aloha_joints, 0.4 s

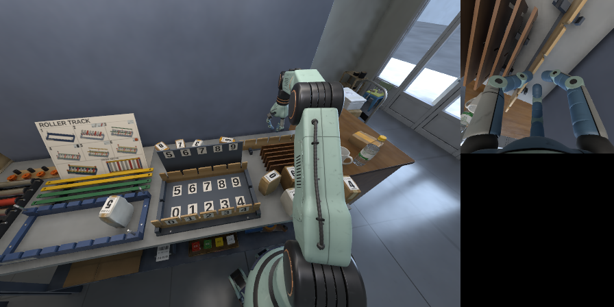R joints 38 44 59 5 71 -21, 495 -386 1002, -1 1 -100, 95 -31 -2, 18, tips 0 -17 146, 14 8 146, -15 8 146. Torso joints 278. Base. Head -30 47. Camera 41 170 1528, 58 -34 -74, -51 -86 0
[0.659, 0.773, 1.032, 0.085, 1.246, -0.370, 0.13, 0.000, -0.017, 0.146, 0.014, 0.008, 0.146, -0.015, 0.008, 0.146, 0.278, 0.000, 0.000, 0.000, -0.531, 0.828]

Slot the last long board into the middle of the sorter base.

[0.662, 0.824, 1.032, 0.086, 1.192, -0.327, 0.13, 0.000, -0.017, 0.146, 0.014, 0.008, 0.146, -0.014, 0.008, 0.146, 0.279, 0.000, 0.000, 0.000, -0.531, 0.826]
